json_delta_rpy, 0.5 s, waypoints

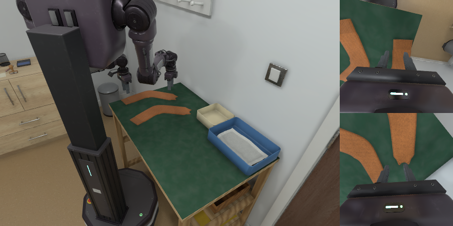R 509 -223 108, 0 -1 -100, 100 -6 0, 40. L 384 47 108, 1 -1 -100, 62 78 0, 40. Base. Camera -658 -532 803, 77 21 -61, 26 -96 1

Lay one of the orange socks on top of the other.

{"right": {"position": {"x": -3.5, "y": 2.5, "z": -87.4}, "rotation": {"roll": 0.1, "pitch": 0.0, "yaw": 0.0}}, "left": {"position": {"x": -3.5, "y": -4.7, "z": -87.4}, "rotation": {"roll": 0.2, "pitch": 0.2, "yaw": 1.5}}}
